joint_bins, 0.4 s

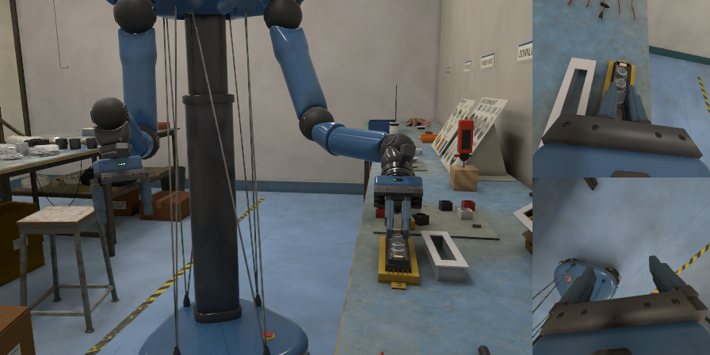R joints 10 0 115 8 -103 147, 463 -254 68, 21 9 -97, 42 -91 1, 94. L joints 15 24 66 44 -53 122, 719 264 60, 72 -37 -59, -46 -89 0, 19. Torso joints 651. Base. Camera 1495 -169 330, -96 22 -19, 23 97 -2

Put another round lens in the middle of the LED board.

128 128 128 128 128 128 255 128 129 123 130 130 125 43 128 128 128 128
